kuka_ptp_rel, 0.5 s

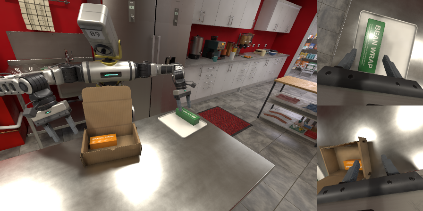R joints 89 64 -74 113 -85 81 52, 449 -222 1091, 27 29 -92, 0 -95 -30, 60. L joints 107 107 -98 138 -106 82 48, 324 405 1040, 41 12 -90, 28 -96 -1, 72. Torso joints 453. Base. Camera 979 -97 1495, -78 38 -49, 39 92 8

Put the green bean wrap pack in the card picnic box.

R: PTP_REL {A1 0.09, A2 -0.08, A3 0.04, A4 -0.07, A5 0.06, A6 0.12, A7 0.03}
L: PTP_REL {A1 -1.52, A2 0.68, A3 -6.00, A4 0.18, A5 -5.61, A6 -5.05, A7 1.23}
